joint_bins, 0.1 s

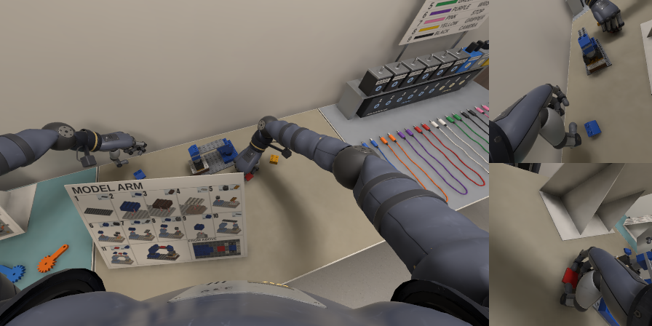R joints 58 4 -86 41 106 -74 -107, 500 0 -1, 1 0 -100, -69 72 -1, 15, tips 17 25 107, 18 67 107, 6 44 67, -9 40 59, -21 40 53. L joints 65 72 -95 84 119 -33 -55, 508 404 94, 0 0 -100, -71 70 0, 22, tips 16 -21 106, 17 -73 108, 6 -44 74, -10 -40 66, -21 -39 60. Torso joints 834. Base. Head 2 57. Camera 120 2 691, 54 2 -84, 3 -100 0

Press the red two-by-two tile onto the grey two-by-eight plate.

131 132 130 139 127 129 140 1 128 128 128 128 128 128 128 128 127 128 128 127 128 128 128 128 128 128 128 128 128 128 59 128 128 128 128 128 128 128 128 128 128 128 128 128 128 128 128 128 128 128 128 128
